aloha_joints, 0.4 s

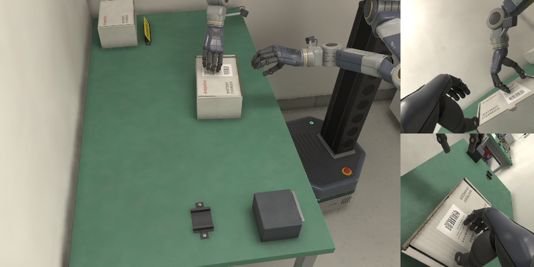R joints 24 77 -81 73 83 -64 -31, 564 -28 123, 9 -14 -99, 28 95 -11, 57, tips 15 12 124, 26 85 125, 4 82 126, -12 82 122, -27 84 109. L joints 70 78 -130 131 -44 -57 110, 455 139 190, 71 -20 -67, -65 18 -74, 50, tips 15 -15 124, 21 -79 126, 4 -79 126, -12 -80 121, -27 -82 109. Torso joints 565. Base. Camera 976 1133 1019, -20 -66 -72, -95 30 -1
[1.221, 1.356, -2.273, 2.294, -0.773, -0.997, 1.914, 0.52, 0.015, -0.015, 0.124, 0.021, -0.079, 0.126, 0.004, -0.079, 0.126, -0.012, -0.080, 0.121, -0.027, -0.082, 0.109, 0.412, 1.337, -1.409, 1.271, 1.446, -1.123, -0.535, 0.59, 0.015, 0.012, 0.124, 0.026, 0.085, 0.125, 0.004, 0.082, 0.126, -0.012, 0.082, 0.122, -0.027, 0.084, 0.109, 0.565, 0.000, 0.000, 0.000]

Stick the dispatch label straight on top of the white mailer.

[1.216, 1.357, -2.268, 2.294, -0.766, -0.998, 1.911, 0.52, 0.015, -0.015, 0.124, 0.021, -0.079, 0.126, 0.004, -0.079, 0.126, -0.012, -0.080, 0.121, -0.027, -0.082, 0.109, 0.355, 1.361, -1.397, 1.081, 1.497, -1.132, -0.671, 0.44, 0.015, 0.012, 0.124, 0.021, 0.073, 0.125, 0.004, 0.082, 0.126, -0.012, 0.082, 0.122, -0.027, 0.084, 0.109, 0.564, 0.000, 0.000, 0.000]
